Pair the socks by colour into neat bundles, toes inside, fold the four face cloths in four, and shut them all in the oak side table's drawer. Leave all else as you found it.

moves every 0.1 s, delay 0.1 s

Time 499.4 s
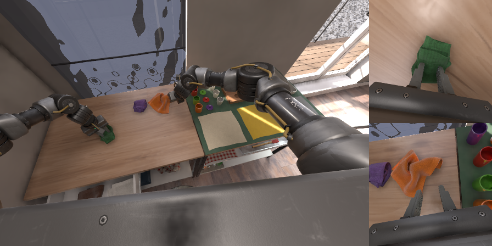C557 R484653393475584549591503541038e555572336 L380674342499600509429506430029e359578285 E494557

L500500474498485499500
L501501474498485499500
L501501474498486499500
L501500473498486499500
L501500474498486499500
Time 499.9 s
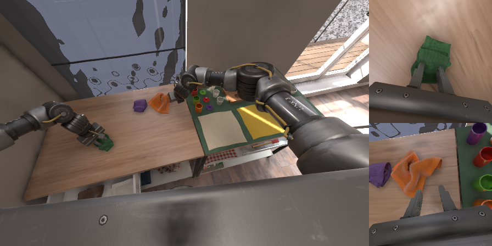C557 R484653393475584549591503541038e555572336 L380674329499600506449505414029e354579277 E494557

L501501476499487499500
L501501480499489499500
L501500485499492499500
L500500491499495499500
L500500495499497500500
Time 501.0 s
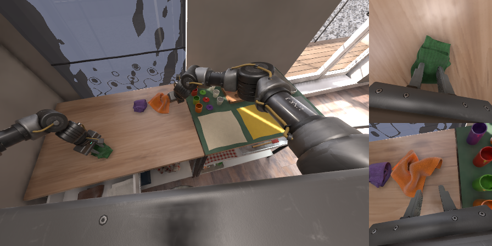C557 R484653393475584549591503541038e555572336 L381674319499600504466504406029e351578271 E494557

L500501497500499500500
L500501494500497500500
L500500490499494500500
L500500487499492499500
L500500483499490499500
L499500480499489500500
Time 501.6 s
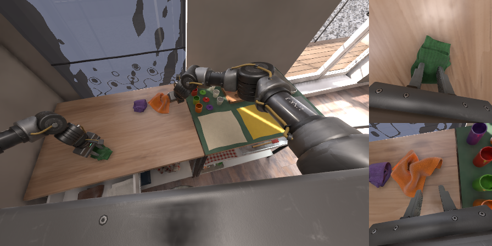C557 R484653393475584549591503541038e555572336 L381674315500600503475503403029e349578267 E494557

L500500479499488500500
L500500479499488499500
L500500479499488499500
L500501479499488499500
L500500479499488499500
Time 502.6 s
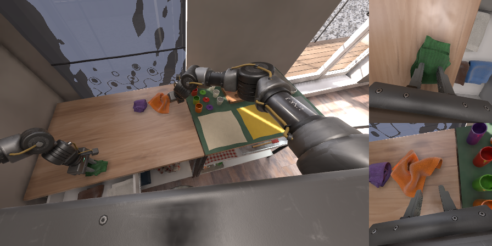C557 R484653393475584549591503541038e555572336 L380674293500600500516500401029e343575253 E494557

L500500479500496500500
L501500480500497500500
L500500482500497500500
L501500485
L500500488
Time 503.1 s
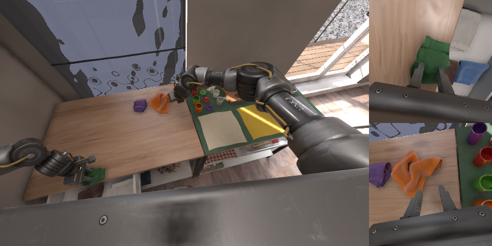C557 R484653393475584549591503541038e555572336 L381674284500600500523500403029e341573247 E494557

L500500492500499500500
L500500496
hold
hold
L501500498
L501500497
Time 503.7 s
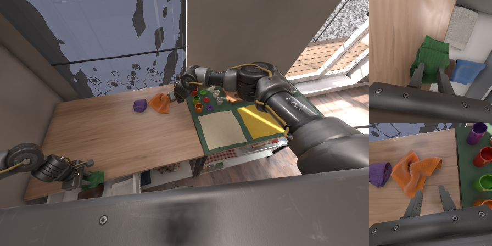C557 R484653393475584549591503541038e555572336 L381674281500600500524500403029e341572246 E494557

L501500496
L501500496
L501500497
hold
hold
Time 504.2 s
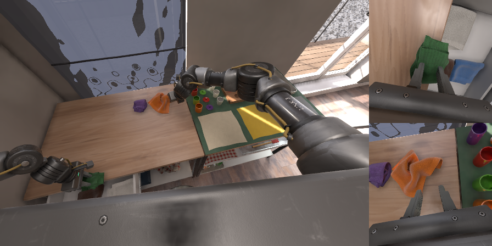C557 R484653393475584549591503541038e555572336 L381674279500600500524500403029e341572245 E494557

L500497500501500500500
L500492500503500501503
L500486499506500502500
L500483499509500502505
L501484498512500502500
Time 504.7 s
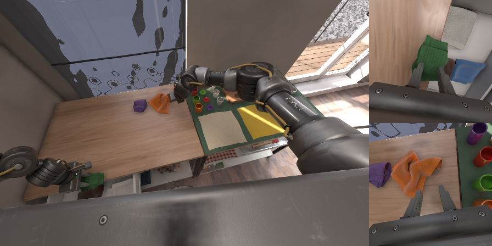C557 R484653393475584549591503541038e555572336 L381669279498600508524508403034e340568241 E494557

L501488498513501503505
L501493495514501503500
L502497493514500503505
L502499491513500503500
L502499491513500503504
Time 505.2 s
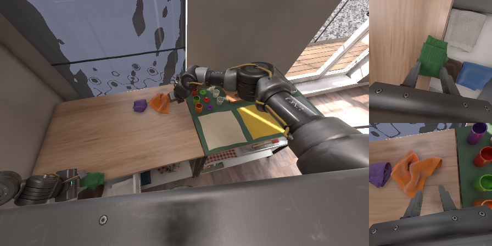C557 R484653393475584549591503541038e555572336 L382666276493595531522531408044e338561230 E494557

L502498491513500503500
L502498491512500503500
L501498490512500503505
L501499490513500503500
L500499490514500504503
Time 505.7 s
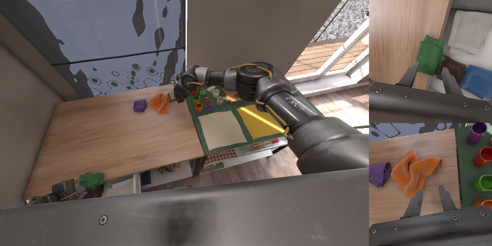C557 R484653393475584549591503541038e555572336 L383665271489586550520551416053e339567225 E494557

L500499492515500504500
L500500494515500505500
L500503495515500505500
L501506495515500504503
L502508496515500503500e515530481
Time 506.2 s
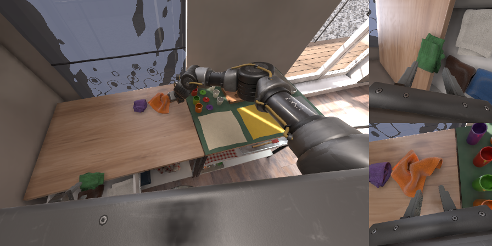C557 R484653393475584549591503541038e555572336 L383666268484570569516571432059e345584220 E494557

L502509497513499503500e516526477
L501509497511499503500e516522476
L500508498510500503500e514518481
L500506499507500502500e510512486
L500504499504500501500e507507491
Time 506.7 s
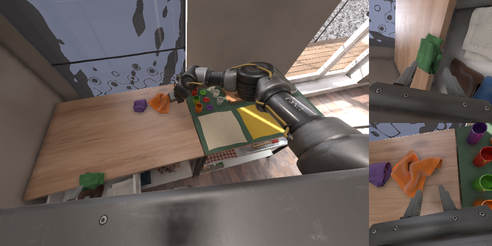C557 R484653393475584549591503541038e555572336 L383670267481555581513584447059e351594210 E494557

hold
hold
hold
L500501503
L499502506e501501499
L497503510501500500500e501500497
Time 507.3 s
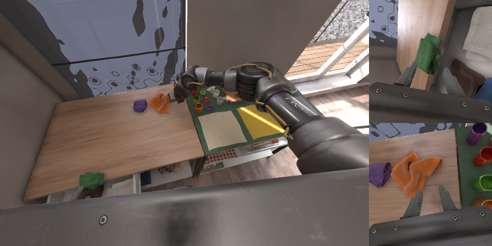C557 R484653393475584549591503541038e555572336 L383671267480554582512584448059e352595208 E494557

L496505513e501500496
L496505515e502501497
L496506516e502502498
L496505515e502502498
L496505514
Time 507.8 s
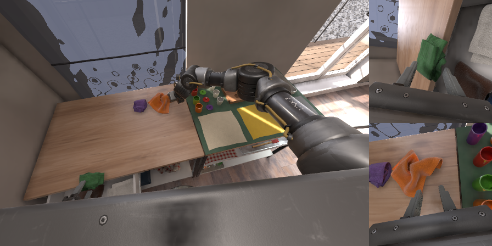C557 R484653393475584549591503541038e555572336 L381673274480553583512585449059e353595207 E494557

L497504511
L498503508
hold
L500500501
hold
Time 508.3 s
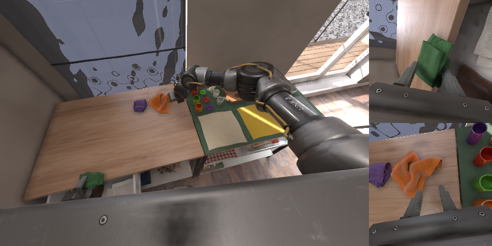C557 R484652393475584549591503541038e555572336 L380675278480553583512585449059e353595208 E494557

hold
L500500500500500501493
hold
hold
hold
L500500500500500500492
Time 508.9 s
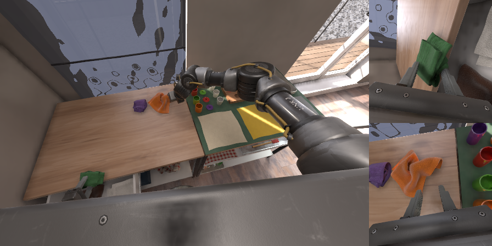C557 R484652393475584549591503541038e555572336 L380675278480553583512585448052e353596208 E494557

hold
hold
hold
L500499500500500500492
hold
hold
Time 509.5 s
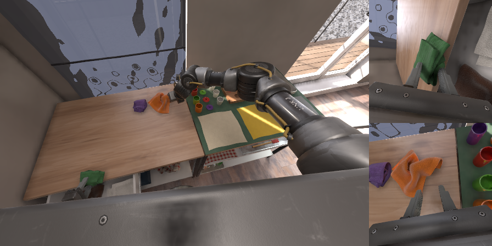C557 R484652393475584549591503541038e555572336 L380675278480553582512585448036e353595208 E494557

hold
L501500500500500500491
hold
L500500500
hold
L500500500500500500492
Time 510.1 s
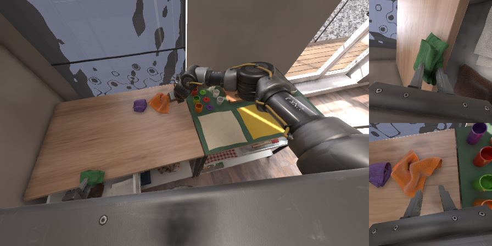C557 R484652393475584549591503541038e555572336 L380675278480553582512585448027e353596208 E494557

hold
hold
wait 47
L500500500500500500490
L500500500500500500490
L500500500500500500491
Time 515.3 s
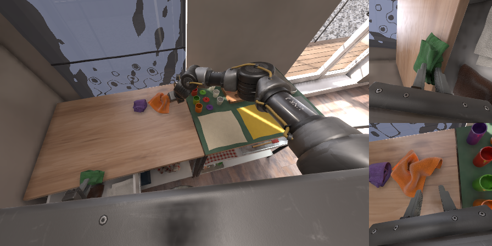C557 R484652393475584549591503541038e555572336 L380675278480553582512585448012e353596208 E494557

L500499500500500500494
L500499500500500500494
L500500500500500500494
hold
hold
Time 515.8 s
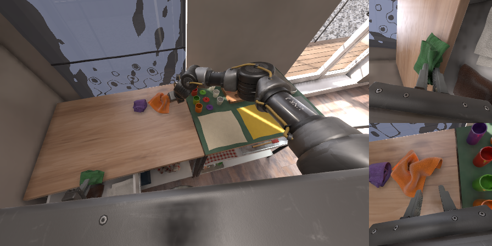C557 R484652393475584549591503541038e555572336 L380675278480553582512585448010e353595208 E494557

L500500500501500500495
L500500499501500500495
L500500499500500500495
hold
hold
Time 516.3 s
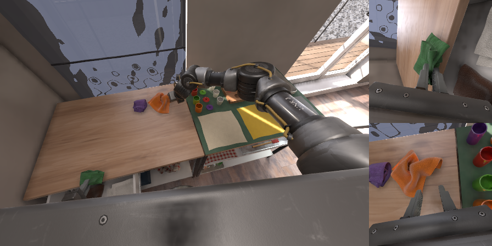C557 R484652393475584549591503541038e555572336 L380675278480553583512585449010e353595208 E494557

L501495499
L501490498
L501483496
L500479494500499499500
L499480492500498499500e497487490
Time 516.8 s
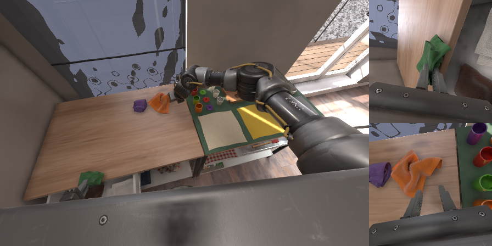C557 R484652393475584549591503541038e555572336 L380670277480553582512585448010e351592208 E494557

L499485490500496499500e502492484
L497492487499492499500e507500481
L495496486498489499500e511506480
L494499484497487499500e513508478
L493499483497486499500e515508477
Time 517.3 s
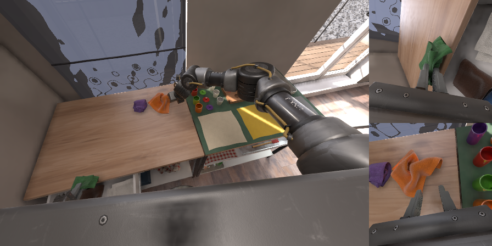C557 R484653393475584549591503541038e555572336 L378665271471556578520583448010e354591198 E494557

L492500483497486498500e515507477
L490500483498486498500e515506477
L490500483498487498500e516505478
L489500484497487499500e517505478
L489500486497486499500e518507479
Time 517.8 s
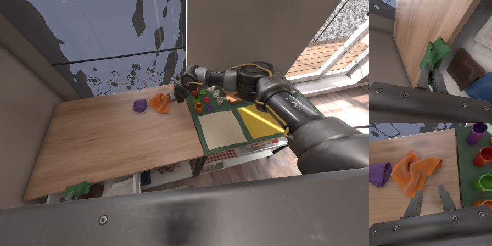C557 R484652393475584549591503541038e555572336 L374665262456561566535579450010e361593187 E494557

L489500488497486498500e520509481
L490501490498486498500e521510482
L489501492499486498500e523512483
L489501494499486498500e525515485
L490502494499486498500e527517486
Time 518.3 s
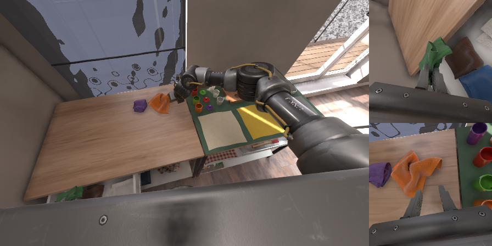C557 R484653393475584549591503541038e555572336 L368665257443565551549576457010e372599178 E494557

L490503495500487498500e529517488
L490504495500487499500e531520490
L489505494500486499500e533522493
L489505494499486498500e534523496
L490506494499486498500e536524499
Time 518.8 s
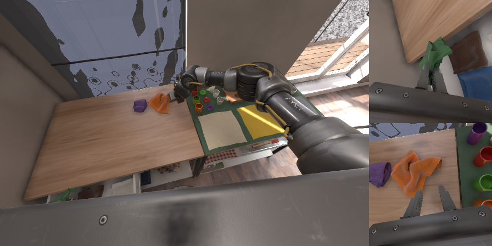C557 R484653393475584549591503541038e555572336 L362667254435567536560574470009e388609173 E494557

L490507495500486498500e536526503
L490508494500486498500e538527507
L490508494500486499500e537527511
L490509494500486499500e538527516
L491510494500486498500e537527520
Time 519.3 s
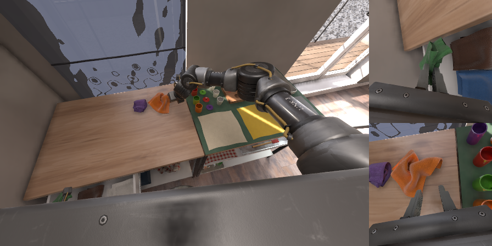C557 R484653393475584549591503541038e555572336 L357671251431570519568572485009e406622177 E494557

L491511494499486498500e535526524
L491511495499486498500e533525528
L491511495499486498500e530524531
L491512494500486498500e527522533
L491512494500486499500e524519535
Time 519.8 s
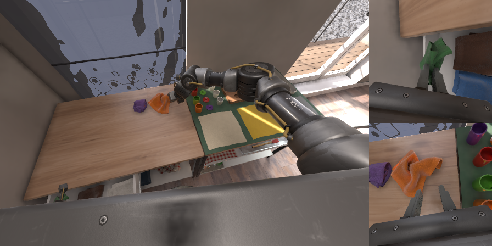C557 R484653393475584549591503541038e555572336 L352677249431572501572569501009e422634191 E494557

L491513495499487499500e520517536
L492512496499488499500e514513533
L494510496500490499500e509510528
L496507497500492499500e507507521
L497505498500495499500e506505516
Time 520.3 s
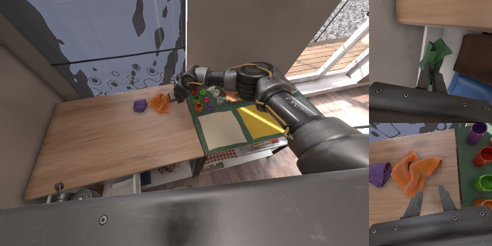C557 R484653393475584549591503541038e555572336 L348683246434574487572567515009e429640206 E494557

hold
L500500499500499500500
hold
hold
hold
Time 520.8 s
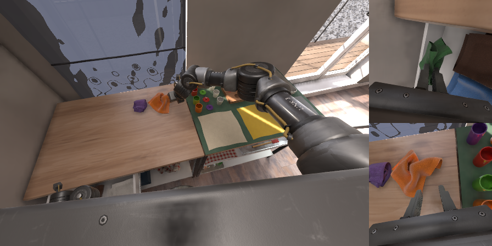C557 R484653393475584549591503541038e555572336 L348684246435574484572567518009e430641208 E494557

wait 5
L500500500
hold
L499501500
L498503500e504500502
L497506499e507500502
L497510499e507500501
L496513499e504500499
L495516498
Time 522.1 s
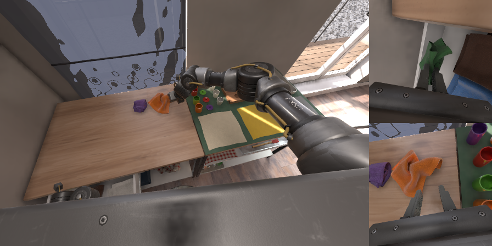C557 R484653393475584549591503541038e555572336 L347687246435574484572567518009e432641209 E494557

L494517499
L494517499
L496517500
L497517500
L498517501
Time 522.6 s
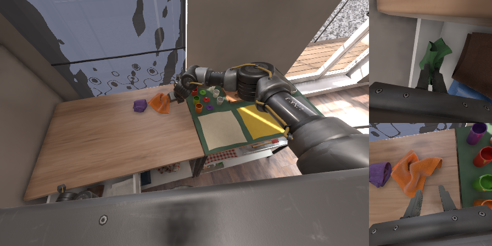C557 R484653393475584549591503541038e555572336 L344696245435574484572567518009e431641208 E494557

L498516503
L499516506501500499500
L499516509
L500515509501500498500
L501513508
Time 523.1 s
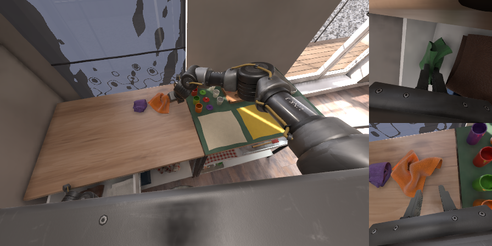C557 R484653393475584549591503541038e555572336 L343704248436575484573566518009e430642212 E494557

L503510506
L504507503500500499500
L503504502
L502502501500500499490
hold
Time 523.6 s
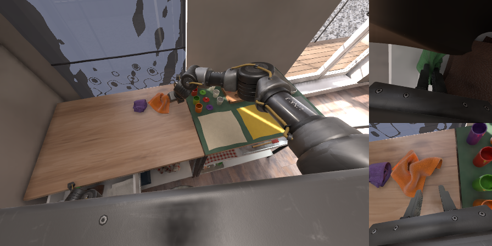C557 R484653393475584549591503541038e555572336 L344708250437576485574565518009e430642214 E494557

L500500500
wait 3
L500499500501499500510
L500499500501499500518
L500499500500500500500
L500499500
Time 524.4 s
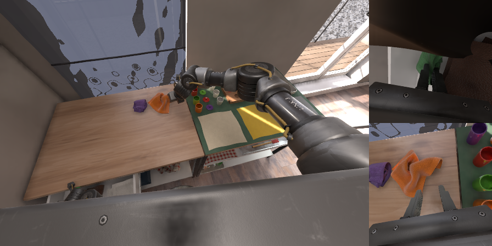C557 R484653393475584549591503541038e555572336 L344708250438577485574564519022e430642214 E494557

hold
hold
hold
hold
L503497500
L505494501500500500503
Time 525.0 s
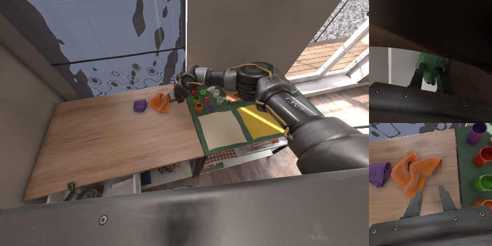C557 R484653393475584549591503541038e555572336 L344708250437577485574564518027e430642213 E494557

L508491502
L509489502
L507492501e490497487
Le471493477
L499500499500500500500e460490474
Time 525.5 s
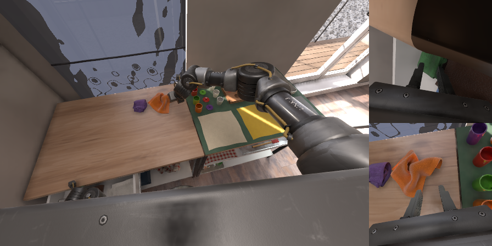C557 R484653393475584549591504541038e554572336 L348704251437576485574565518030e426641208 E494557

Le458489477
Le457487481
Le456485484
Le458484488
Le458483490
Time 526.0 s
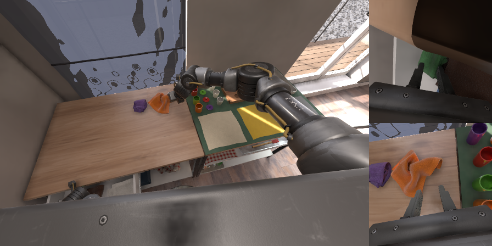C557 R484653393475584549591503541038e555572336 L348704251437576485574565518030e405634200 E494557

Le460482493
Le463481496
Le466481497
Le469482498
Le473483499
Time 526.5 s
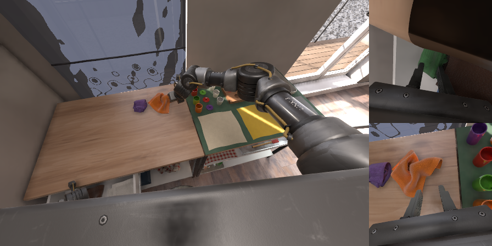C557 R484653393475584549591503541038e555572336 L348704251437576485574565518030e386625198 E494557

L501498500e476484499
L505491500501500498500e479484497
L510484500501500497500
L512479500501500495500
L511479498501500494500
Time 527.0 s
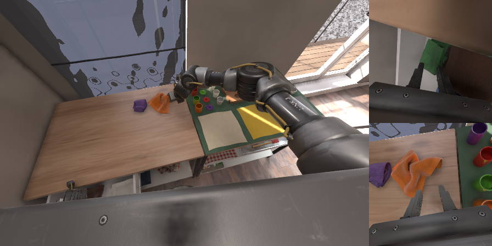C557 R484652393475584549591503541038e555572336 L351699251440579486577562519030e376617196 E494557

L510478496502500493500
L509477496502500493500
L508476497502500493500
L507477498502500494500
L507478498502500494500
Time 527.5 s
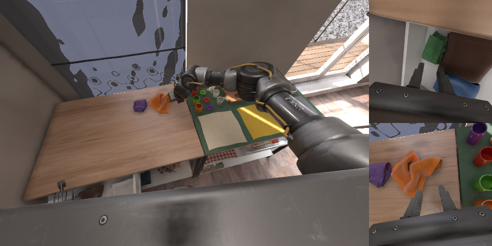C557 R484652393475584549591503541038e555572336 L355687249450586488584551520030e386617185 E494557

L506477498501500494500
L505477498501500494500
L505477499501500494500
L504480499502500494500
L503482500501500495500
